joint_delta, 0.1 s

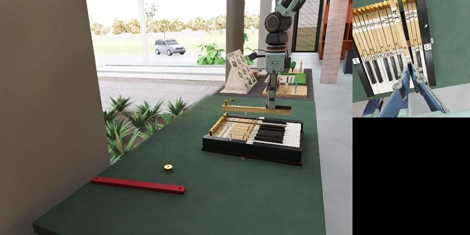R joints 41 34 8 110 -8 36 -32, 416 -261 126, 1 -1 -100, 8 -100 1, 9. Torso joints 445. Base. Camera 319 727 405, 42 -85 -32, -90 -43 -5

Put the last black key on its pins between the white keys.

R488523488487505490532491 B500500500
